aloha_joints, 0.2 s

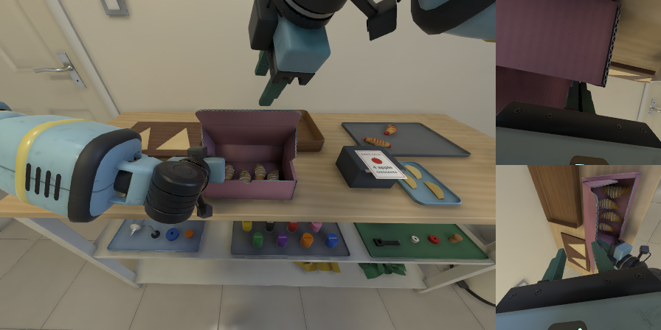R joints 154 23 -79 101 -93 86 -21, 538 -20 284, 59 23 -77, -77 -13 -62, 48. L joints 149 30 -118 127 -149 81 112, 581 112 88, 91 0 -42, 1 100 1, 3. Torso joints 277. Base. Head 1 41. Camera 236 2 366, 75 2 -66, 2 -100 0
[2.594, 0.515, -2.068, 2.224, -2.607, 1.409, 1.962, 0.03, 2.683, 0.404, -1.385, 1.755, -1.627, 1.492, -0.371, 0.44, 0.277, 0.000, 0.000, 0.000, 0.022, 0.721]

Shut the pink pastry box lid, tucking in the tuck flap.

[2.593, 0.518, -2.075, 2.220, -2.596, 1.398, 1.949, 0.04, 2.639, 0.342, -1.418, 1.657, -1.647, 1.483, -0.549, 0.44, 0.277, 0.000, 0.000, 0.000, 0.022, 0.721]
